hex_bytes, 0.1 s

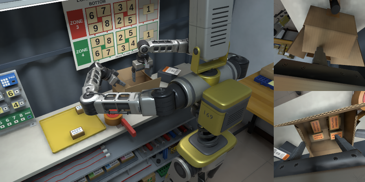R 10 716 1133, -4 99 10, -88 1 -47, 100. L -104 725 1077, 63 70 33, -46 -1 89, 0. Base. Camera 890, -2 59 81, 100 3 0

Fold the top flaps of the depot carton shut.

80784484D80080980318C855801862800800800F81800800800
